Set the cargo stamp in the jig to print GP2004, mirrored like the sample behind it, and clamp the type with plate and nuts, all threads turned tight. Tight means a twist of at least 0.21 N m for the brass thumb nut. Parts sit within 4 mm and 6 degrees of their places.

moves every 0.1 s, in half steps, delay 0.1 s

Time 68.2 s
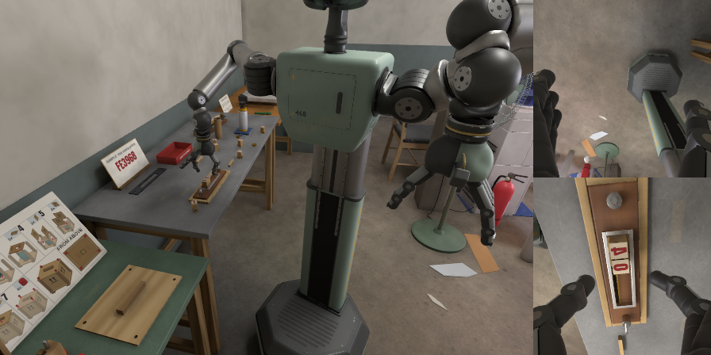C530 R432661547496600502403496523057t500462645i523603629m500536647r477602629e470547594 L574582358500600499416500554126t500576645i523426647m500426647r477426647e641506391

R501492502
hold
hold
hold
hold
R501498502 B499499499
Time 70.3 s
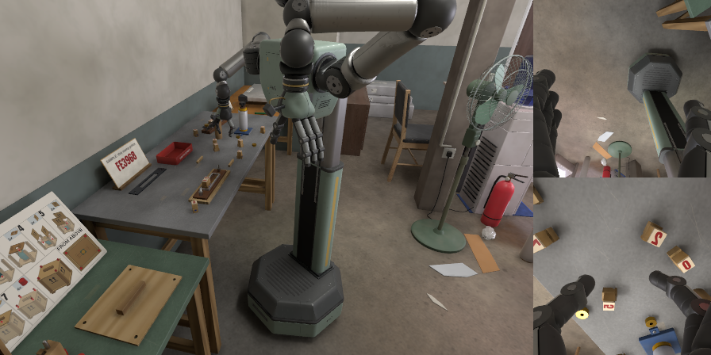C530 R441660656497600503415496553057t500462645i523603629m500536647r477602629e493546684 L514581430499600499438500579126t500576645i523426647m500426647r477426647e589506437

B492489491
hold
hold
hold
hold
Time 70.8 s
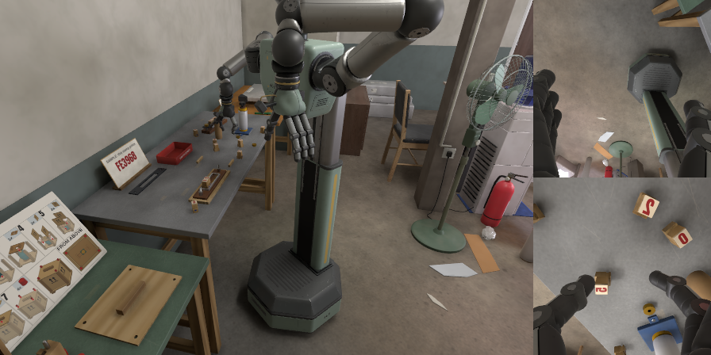C530 R443659662497600503417496555057t500462645i523603629m500536647r477602629e497546693 L511582434499600500440500580126t500576645i523426647m500426647r477426647e585506443

hold
hold
hold
hold
hold
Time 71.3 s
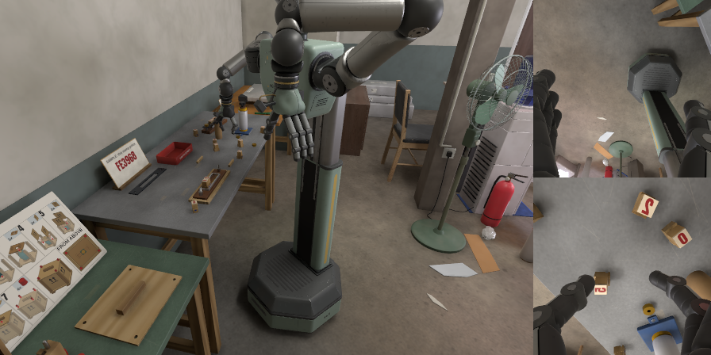C530 R443660663498600503417496555057t500462645i523603629m500536647r477602629e496546693 L511581435499600499440500580126t500576645i523426647m500426647r477426647e584506443

R488500504500488500500
R471506514499472498500
R449512525498452497500
R433516531498438497500e441506500
R426520531498434497500e434512498
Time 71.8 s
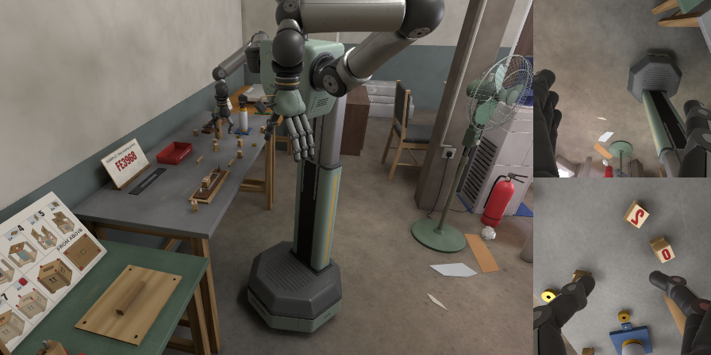C530 R435661666498600502405498531057t500462645i523603629m500536647r477602629e490546693 L511582435499600500440500580126t500576645i523426647m500426647r477426647e584506443

R434524528498440497500
R454524518499456498500
R478518511500478500500
R496510505501492502500
hold
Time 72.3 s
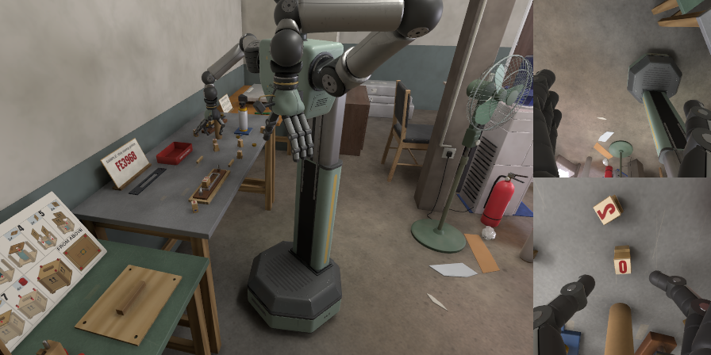C530 R421668671500600500400500492057t500462645i523603629m500536647r477602629e476548692 L510582435499600500440500580126t500576645i523426647m500426647r477426647e584506443

hold
R500498500500500500500
R500498500
R500500500t500502500m500498500
R503510500500502500500t500505500m500494500
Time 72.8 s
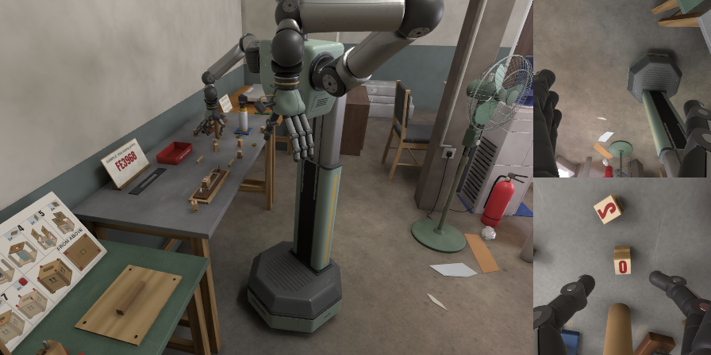C530 R421668671500600500400500491057t500462645i523603629m500536647r477602629e475549692 L510582435499600500440500580126t500576645i523426647m500426647r477426647e584506443

R500524500t500509500m500491500
R500536500500502500500t500511500m500489500
R498544501500504500500t500512500m500488500
R501538502t500513500m500488500
R500526500t500512500m500489500e489514498
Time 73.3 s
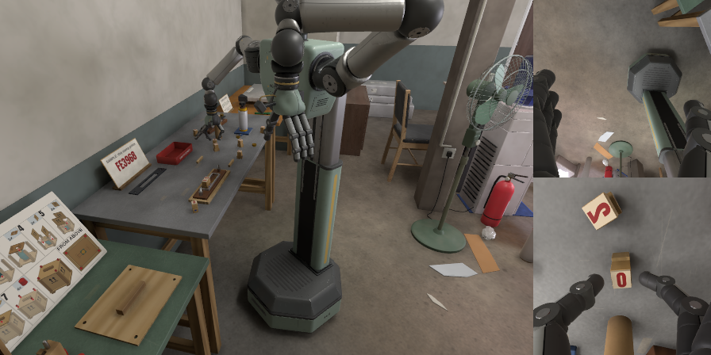C530 R421677671501600500400501494033t500473645i523603629m500523647r477602629e470551691 L511582435499600500440500580126t500576645i523426647m500426647r477426647e584506443

R503510500t500509498i500499501m500488496r500498502
R503500500t500501500i500499500m500498500r500501500
Rt500507497i500499501m500489496r500499501
Rt500515494i500497503m500479491r500495504
Rt500523490i500495504m500468483r500494505
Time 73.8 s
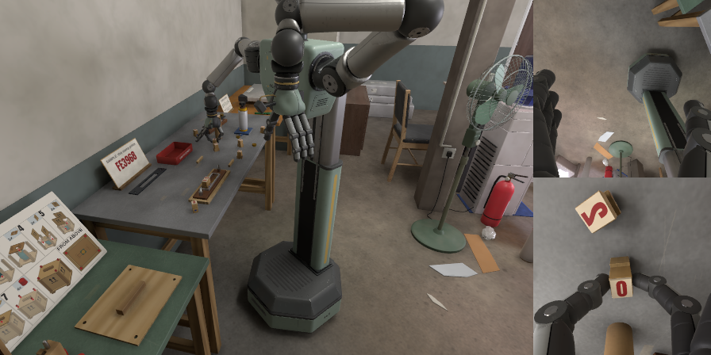C530 R421679672500600500400500494018t500480645i523600632m500516646r477602630e469553690 L511581435499600500440500580126t500576645i523426647m500426647r477426647e584506443

Rt500521491i500493506m500470485r500494505
R503496500500498500500i500493505m500471485r500494505
R503484500501490502500t500518492i500494505m500472486r500493505
R504472499501476502500i500493504r500493505
R506466498501452502500i500493504m500473487r500493504
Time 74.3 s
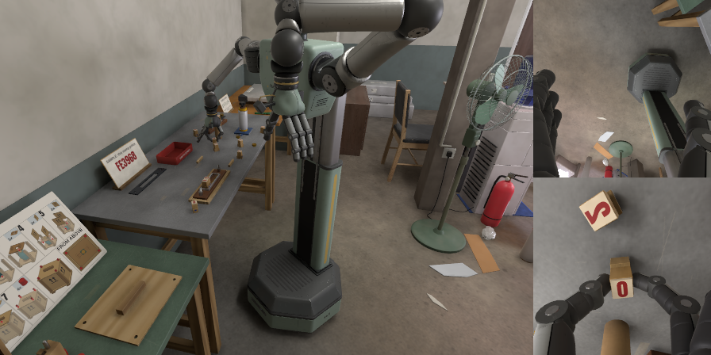C530 R421677672500600500401500488016t500482644i523592638m500515646r477592637e469552691 L510581435499600500440500580126t500576645i523426647m500426647r477426647e584506443

R506470498500432503500t500517493r500493504
R503494498501424504500i500494504r500493504e508486501
R504516499501428504500i500493503r500493504
R504526499500446503500
R503524500498466501500i500498501m500474487r500495502
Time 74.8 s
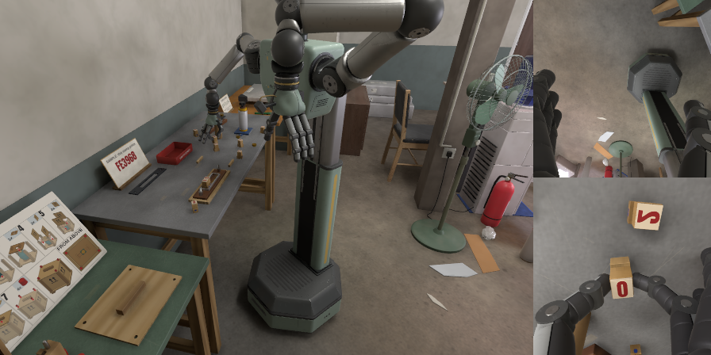C530 R422675671496600500426497433016t500482644i523581644m500515646r477583643e471548691 L511582435499600500440500580126t500576645i523426647m500426647r477426647e584506443

R500518500498484501500i500497501
R503514500
hold
hold
hold
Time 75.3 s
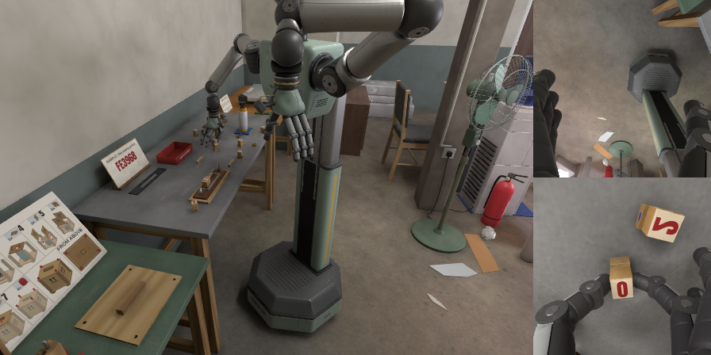C530 R421679671496600498433496426016t500482644i523577645m500515646r477578645e468549690 L511581435499600500440500580126t500576645i523426647m500426647r477426647e584506443

hold
R503500500t500513495m500479491r500499500
Rt500504499m500493498r500499500
Rt500499500m500501500r500501500
Rr500501500
Rt500499500
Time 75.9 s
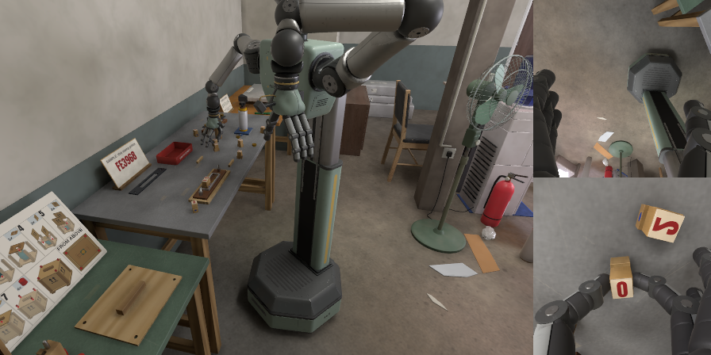C530 R422679671496600498433496426019t500481645i523577645m500517647r477578645e468549690 L511582435499600500440500580126t500576645i523426647m500426647r477426647e584506443

Rm500500499
Rt500497500m500502500
Rt500492500i500508496m500508500r500508496
Rt500488500i500517491m500512500r500514492
Rt500490500i500515492r500514492
Rt500494500i500513491m500506500r500513491
Ri500511492r500511492
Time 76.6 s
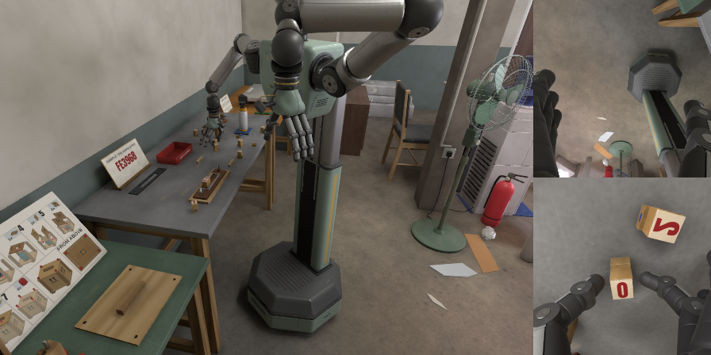C530 R422680671496600498433496426039t500471645i523590639m500527646r477590639e468549690 L511582435499600500440500580126t500576645i523426647m500426647r477426647e584506443

R502492499500502500500t500498500i500509493m500502500r500509493
R503476500500510500500t500495500i500507495m500505500r500506495
R503464500500526500500t500493500m500507500
R501458502500554500500e529498506
R500458500502578499500r500501499e526504506
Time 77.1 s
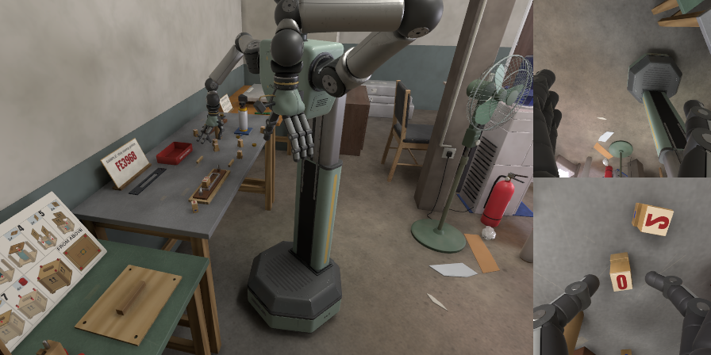C530 R422675671496600499426496433050t500466645i523602630m500533646r477601630e471547691 L510581435499600500440500580126t500576645i523426647m500426647r477426647e584506443

R500466500500592497500t500498500e521510505
R501476502499596498500e518512504
R501480502499596498500e515514504
R501484502499594498500e512516503
R501490502499590498500
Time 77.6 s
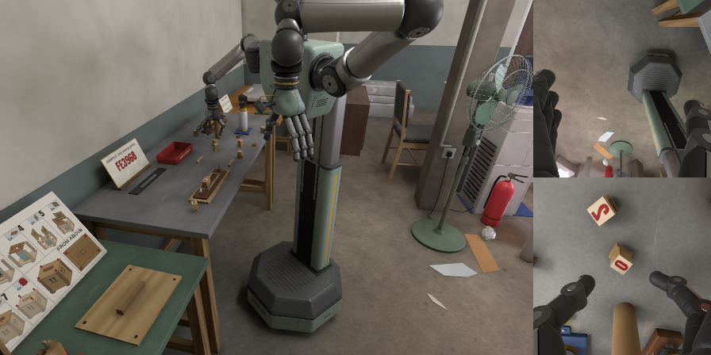C530 R421667671498600501400498510056t500462645i523602629m500536646r477602629e477550692 L510581435499600500440500580126t500576645i523426647m500426647r477426647e584506443

R501496502497580500500
R501506502498556501500
R501510502500530500500
R502506499500512500500
hold
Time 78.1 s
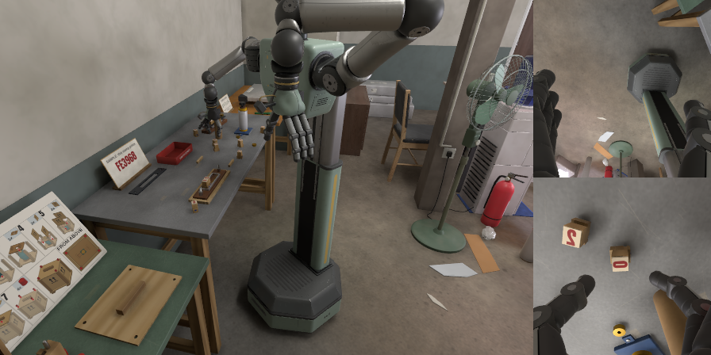C530 R421667672500600501424500565057t500462645i523602629m500536646r477602629e478553692 L511582435499600500440500580126t500576645i523426647m500426647r477426647e584506443

hold
R503510500500500500500t500501500m500499500
R504526499t500504500m500496500
R504538499t500508500m500493500e485516496
R503544500t500511500m500490500e482520496
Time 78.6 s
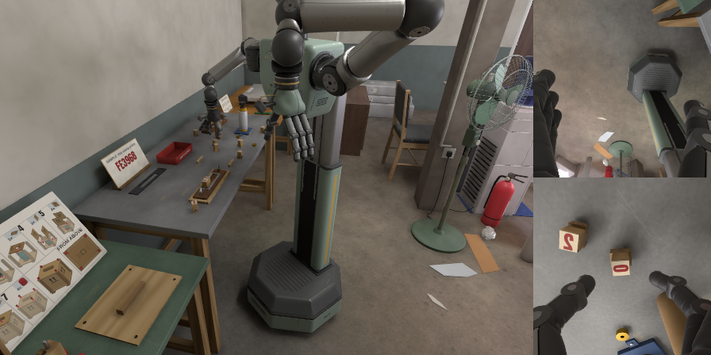C530 R421671671500600500425500566055t500463645i523602629m500535646r477602629e476554692 L511582435499600500440500580126t500576645i523426647m500426647r477426647e584506443

R503538500t500512500m500488500
R503526500t500512500m500488500
R504512499t500512500m500488500
Rt500504499m500495499
R503498500500502500500t500514495i500498502m500481493r500497503
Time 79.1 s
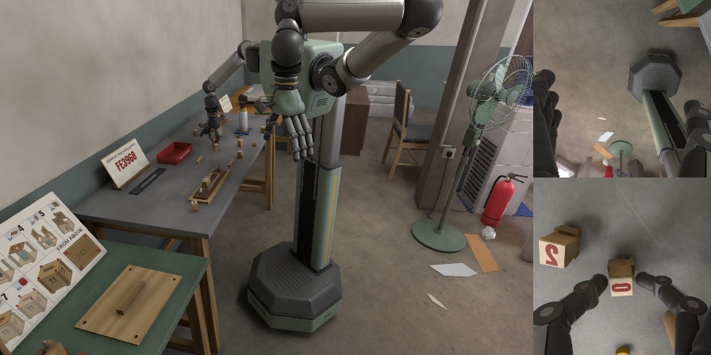C530 R421679671500600500425500566025t500477645i523602629m500520647r477602629e472557691 L510581435499600500440500580126t500576645i523426647m500426647r477426647e584506443

Rt500501500i500500499m500499500r500501500
Rt500512496i500498501m500484494r500497503
Rt500522491i500496503m500469484r500495505
R502494499t500529485i500495504m500459474r500492506
R503478498500498500500t500527486i500495504m500461476r500493506
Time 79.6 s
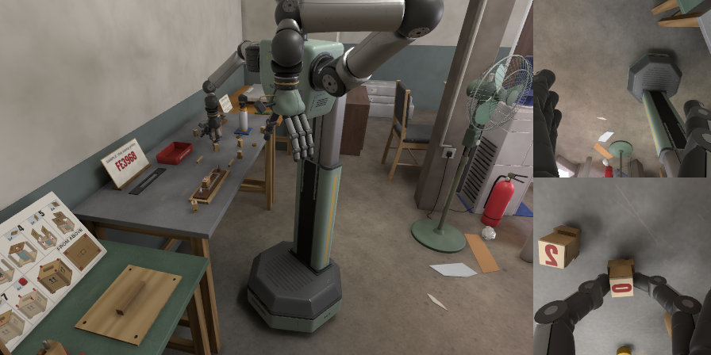C530 R422679671500600500426500567016t500482644i523597634m500516646r477600632e472557691 L511581435499600500440500580126t500576645i523426647m500426647r477426647e584506443

R503460493501494502500t500525487i500496503m500463478r500494505
R506436474501476502500t500524489i500497502m500464480r500493504
R508422450501456502500t500523489m500465480e522476504 Le500500500
R511432423501430502500m500466481r500497502e508480501
R512456400502408503500t500522490i500501499m500467482e476486495
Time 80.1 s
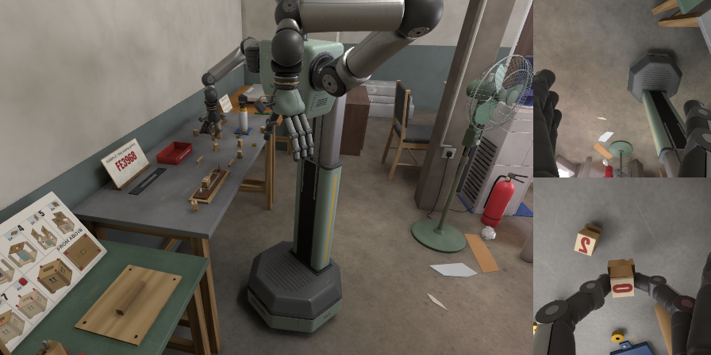C530 R422667666499600501415499552015t500483644i523588640m500516646r477587641e477552692 L511581435499600499440500580126t500576645i523426647m500426647r477426647e584506443

R514478389502400503500e454494491
R514492389501398504500t500521490i500502499e447504489
R512498390498398504500e437506484
R515502391498398504500e426514479
R514498389498398504500e422516470
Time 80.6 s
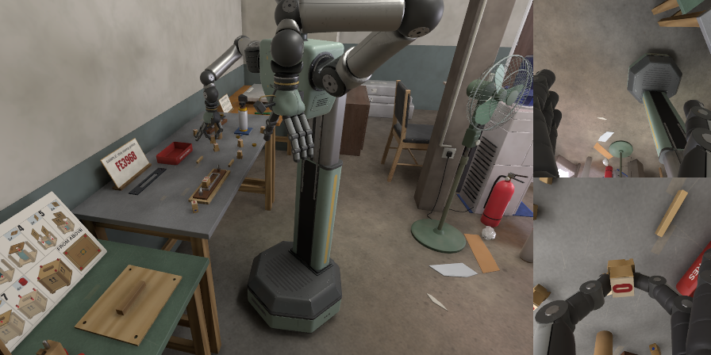C530 R425661637494600499407494464016t500483644i523586642m500516646r477586642e466551690 L510582435499600500440500580126t500576645i523426647m500426647r477426647e584506443

R514498389497398502500
R512498390497398502500
R512500390496400501500
R512498390496400501500
R512498390496398501500
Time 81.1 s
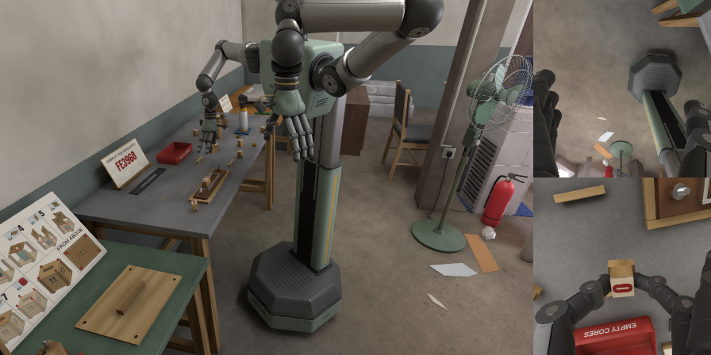C530 R428661606496600491477491403016t500483644i523588641m500516646r477586642e441556678 L511582435499600500440500580126t500576645i523426647m500426647r477426647e584506443

R512498390494398499500
R511498389495400496500e409514391
R512500390496400498500
R510504391496400498500
R512514397498406497500
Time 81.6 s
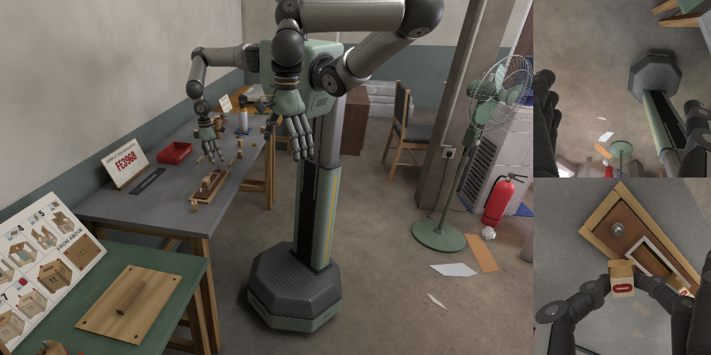C530 R431661576508599489566486427016t500483644i523588641m500516646r477587642e416561651 L511581435499600499440500580126t500576645i523426647m500426647r477426647e585506443

R510522411498420497500
R507528445499450498500e476514416
R504530478500478500500e489508454
R503518498e497506485
R502506503497498500500
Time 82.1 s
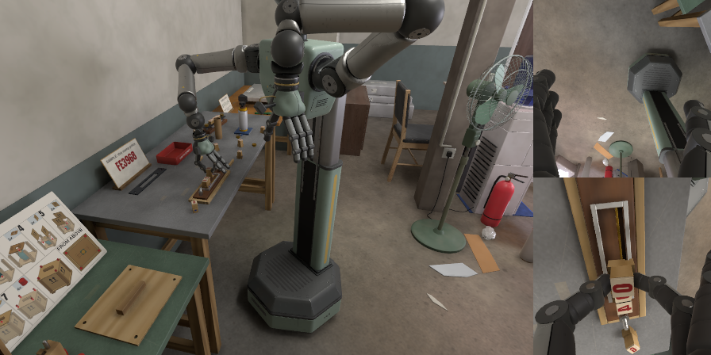C530 R433667556516599495596483477016t500483644i523588641m500516646r477587642e406565625 L511582434499600500440500580126t500576645i523426647m500426647r477426647e585506443

hold
hold
R500498500
hold
hold
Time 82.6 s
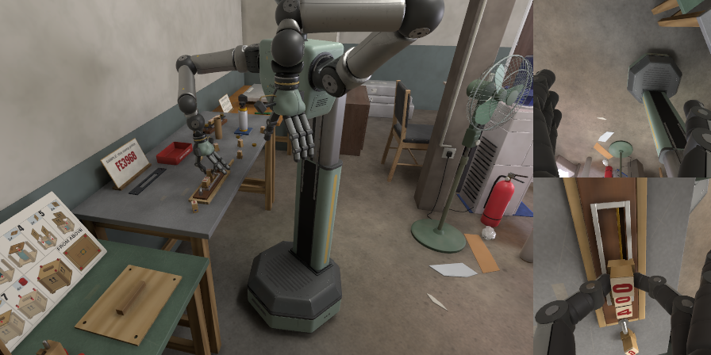C530 R433668557516599494596483478016t500483644i523588641m500516646r477587642e406566625 L511582435499600500440500580126t500576645i523426647m500426647r477426647e585506443

R500498503
hold
hold
hold
R498504494503500498500
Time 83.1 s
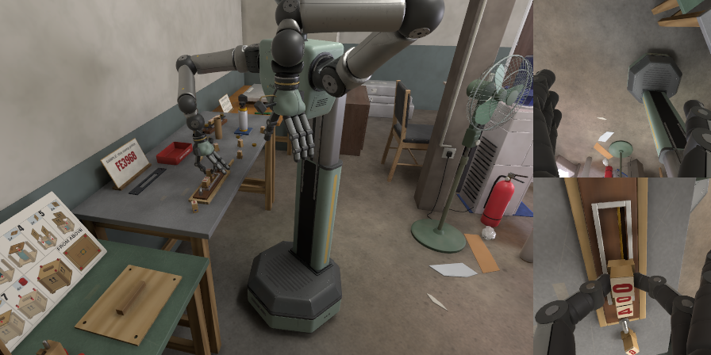C530 R433668557516599494596483478016t500483644i523588641m500516646r477587642e406566625 L511582435499600500440500580126t500576645i523426647m500426647r477426647e585506443

R495508486504500495500
R496510488
R499510496
R500510500
R501506502
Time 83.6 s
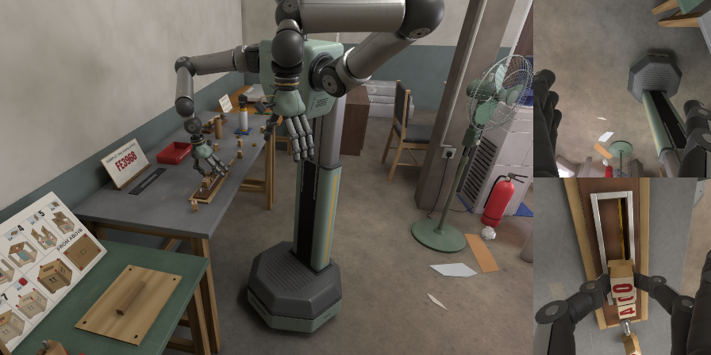C530 R432671554519598496596481478016t500483644i523588641m500516646r477587642e406567622 L511582435499600500440500580126t500576645i523426647m500426647r477426647e585506443

R500502503
R498500504
R498500504500500503500
R501500502501500504500
R503502500503500510500
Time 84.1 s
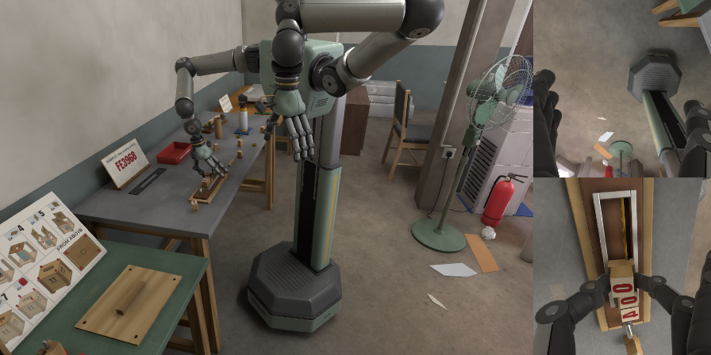C530 R431672554518598496596482478016t500483644i523588641m500516646r477587642e406567622 L511582435499600500440500580126t500576645i523426647m500426647r477426647e585506443

R504502499503500515500
R507504500503500515500
R506504498503500515500
R506506498504500512500
R505506496500500507500
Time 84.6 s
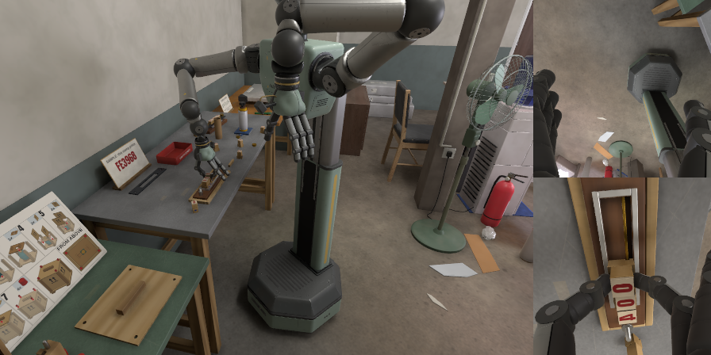C530 R432673554506600499597494478016t500483644i523588641m500516646r477587642e405568616 L511582435499600500440500580126t500576645i523426647m500426647r477426647e585506443

R503506498500500503500
R503504500
hold
hold
hold
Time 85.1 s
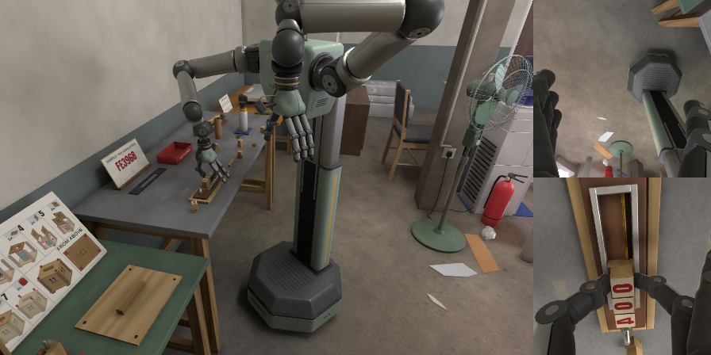C530 R433674553503600500597497478016t500483644i523588641m500516646r477587642e405569614 L511582435499600500440500580126t500576645i523426647m500426647r477426647e585506443

hold
R501500502
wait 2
R502502503t500511496m500482493r500501499
Rt500500499i500501500m500499500r500501500
Rt500499500m500501500
R501500502r500501499
Rt500500499
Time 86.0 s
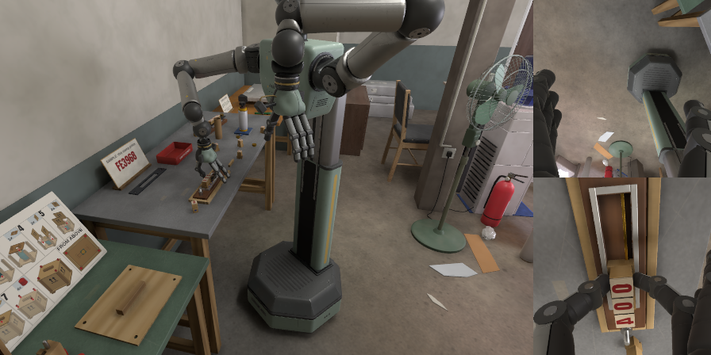C530 R433674553503600499597497478019t500481644i523588641m500517646r477586642e405569614 L511582435499600500440500580126t500576645i523426647m500426647r477426647e585506443

Rt500499500i500499501m500501500
Rt500495500i500501500m500505500r500502499
Rt500490501i500507495m500510500r500508495
Rt500486500m500512500r500512492
Rt500486501m500513501r500508494
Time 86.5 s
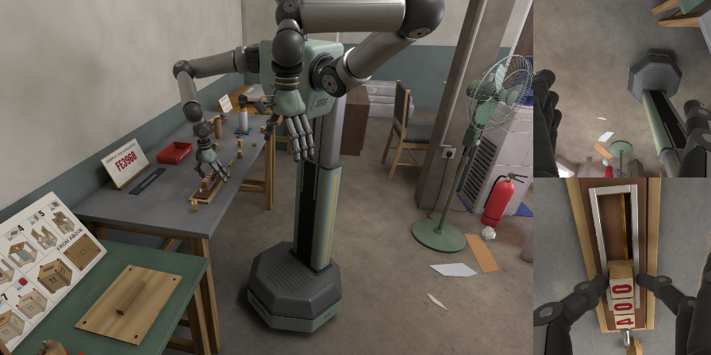C530 R433674553503600500597497478031t500475644i523590639m500524646r477591639e405570614 L511582435499600500440500580126t500576645i523426647m500426647r477426647e585506443

Rt500489500i500510492m500511500r500505496
Rm500507500r500504497
Rt500496500
Ri500507494r500504497
R503488508500498500500i500504496r500504496
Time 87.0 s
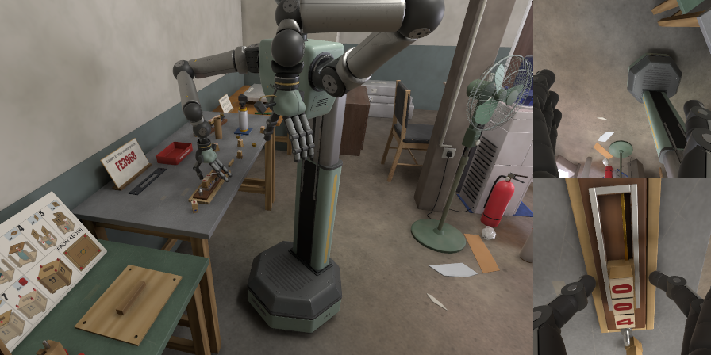C530 R433674553503600500597497478056t500463645i523598633m500536646r477598633e405570614 L511582435499600500440500580126t500576645i523426647m500426647r477426647e585506443

R504474516i500504496r500504496
R508466541500492500500i500502498
R513466572501486502500
R517474596501482502500
R519484612500478500500e528480608
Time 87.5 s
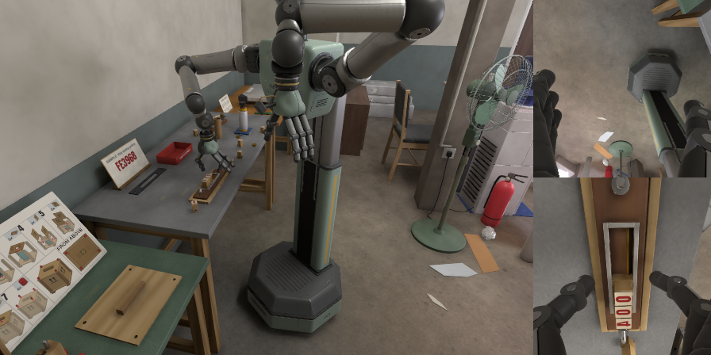C530 R435667564502600500599498485057t500462645i523603629m500536646r477598633e406566623 L511582435499600500440500580126t500576645i523426647m500426647r477426647e585506443

R519492622500476500500
R516494622501476502500
R512496622501476502500
R505496627501476502500
R498494627501476502500
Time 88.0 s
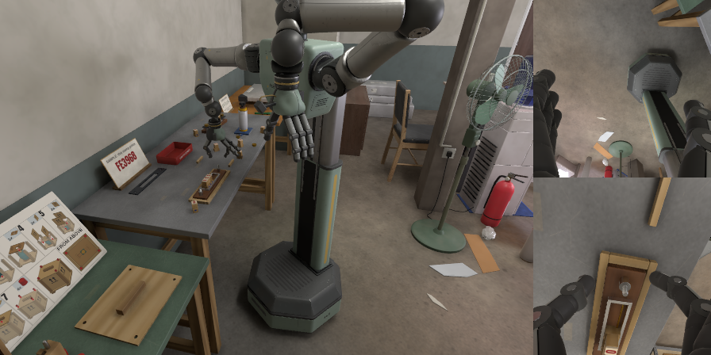C530 R439666597502600500600498508057t500462645i523603629m500536646r477598633e420561657 L511582435499600500440500580126t500576645i523426647m500426647r477426647e585506443

R491494625500476500500
R483496623500476500500e638474595
R476496621501476502500e630480571
R470496620501474502500e615484553
R469496614501476502500e589482532
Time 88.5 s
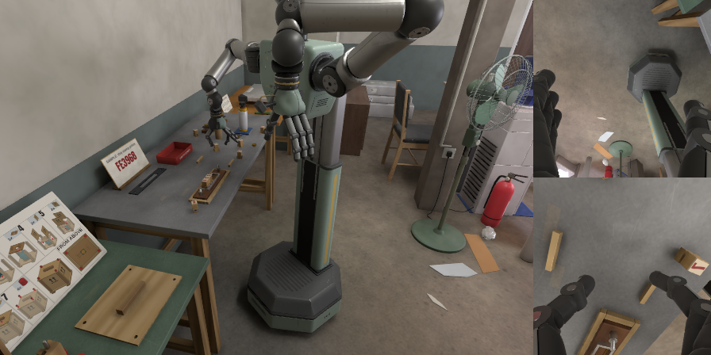C530 R434664630501600500595499530057t500462645i523603629m500536646r477598633e456554686 L511581435499600500440500580126t500576645i523426647m500426647r477426647e584506443

R468500607501478502500e568486520
R472502591501480502500e544488510
R481508566501486502500e524494505
R491516539500492500500
R497514517
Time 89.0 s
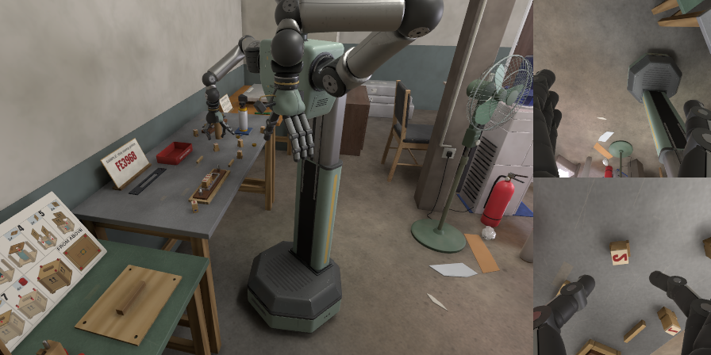C530 R427666654500600500589500546057t500462645i523603629m500536646r477598633e474551691 L511581435499600500440500580126t500576645i523426647m500426647r477426647e584506443

R501506504
hold
hold
hold
hold
hold
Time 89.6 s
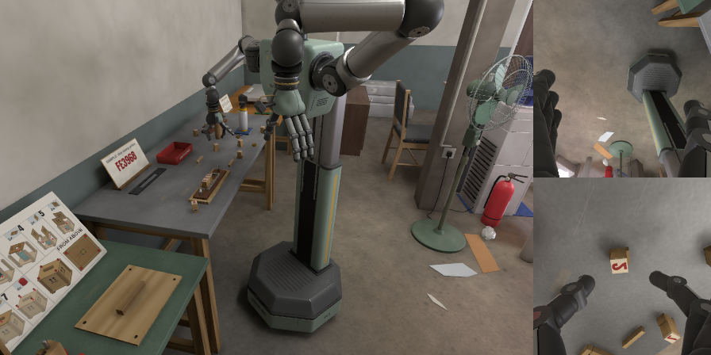C530 R426667655500600500589500546057t500462645i523603629m500536646r477598633e473551691 L511582435499600500440500580126t500576645i523426647m500426647r477426647e584506443

R502498499
hold
hold
R503510500500498500500t500501500m500499500
R502526499500494500500t500504500m500496500
R500540500500494500500t500508500m500492500
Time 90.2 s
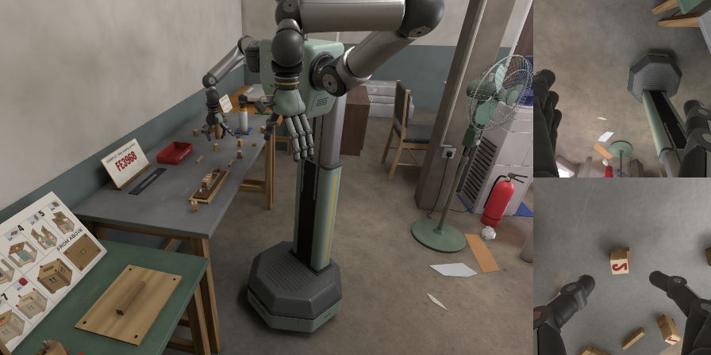C530 R426669655500600500588500548056t500462645i523603629m500536646r477598633e472551691 L511582435499600500440500580126t500576645i523426647m500426647r477426647e584506443

R497548500500496500500t500510500m500490500
R500540500501496502500t500512500m500488500e476514495
R501526502t500512500m500488500e489512495
R503512500t500512500m500488500
Rt500503499m500496499
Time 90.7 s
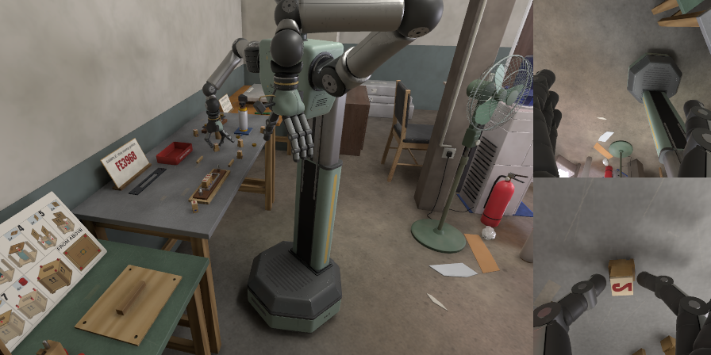C530 R425679655500600501586500551028t500476645i523603629m500522647r477598633e466554690 L510582435499600500440500580126t500576645i523426647m500426647r477426647e584506443

Rt500512496i500496503m500482493r500502498
Rt500502500i500500501m500498500r500505496
Rt500502500m500498500
Rt500513495i500498502m500482492r500503498
R502496499t500524489i500495504m500465480r500498502
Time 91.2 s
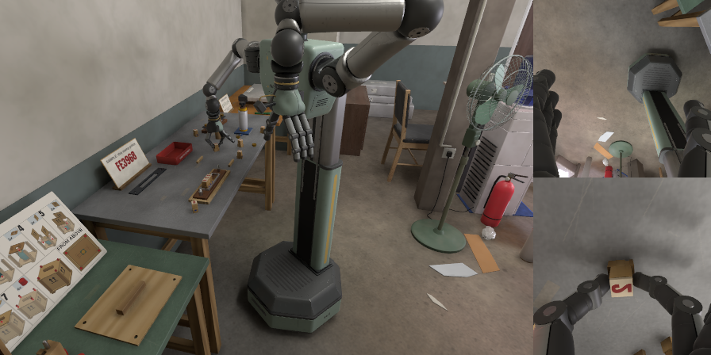C530 R426679655499600501586500551020t500480645i523601630m500517646r477600631e465554689 L511582435499600500440500580126t500576645i523426647m500426647r477426647e584506443

R501484492500502500500t500528486i500494505m500461475r500493505
R498470477499506498500i500494505m500461476r500493505
R492466444500514497500i500494505r500494505
R486468412502520496500t500526487i500493505r500493504
R480474394502522496500i500493504m500462477r500493504
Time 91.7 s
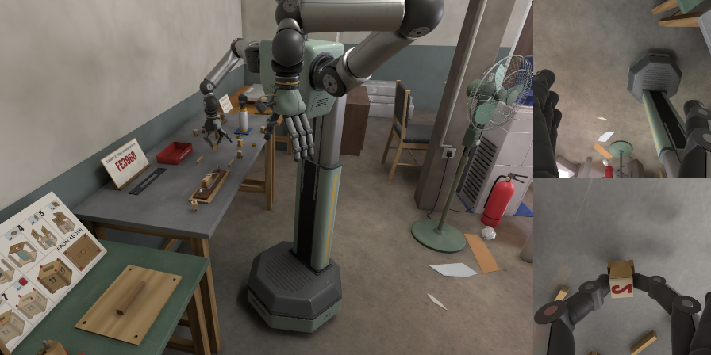C530 R424674646501600501590499544015t500482644i523594637m500515645r477593637e463554689 L511581435499600499440500580126t500576645i523426647m500426647r477426647e584506443

R480480384501526494500t500525487i500494504r500493504
R486482377501528494500t500525488i500493504m500463478r500493504
R492484373501530494500i500493504r500493504
R503484374500530493500i500495503r500493504
R513484370500530493500i500496502
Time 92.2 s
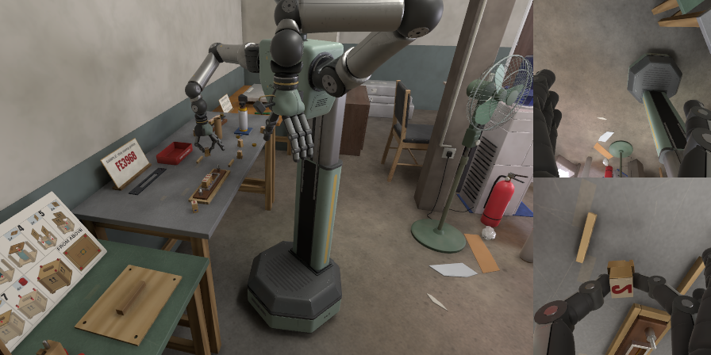C530 R420669614507600501598493520015t500482644i523583643m500515645r477582643e437558675 L510582435499600500440500580126t500576645i523426647m500426647r477426647e584506443

R524484372500530493500e410502399
R532484376500530493500e422498398
R535486381498530494500e436504398
R541490389498528494500i500498500e448508404
R539494400498526494500e459508409
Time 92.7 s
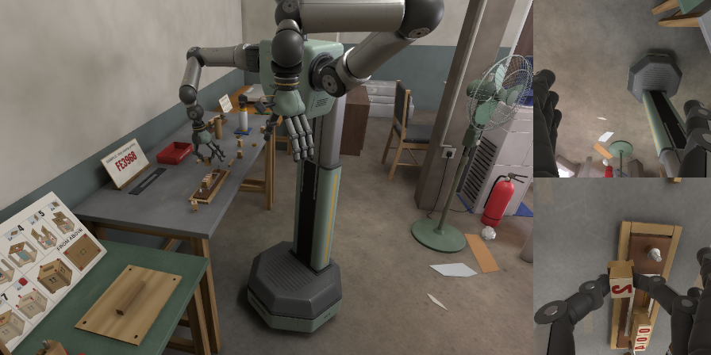C530 R427665579513599499599486493015t500482644i523580644m500515645r477579645e414559648 L511582435499600500440500580126t500576645i523426647m500426647r477426647e585506443

R536502413496522495500e469510416
R524512441498514497500e481512440
R512518472499508498500e492516469
R504514492
hold
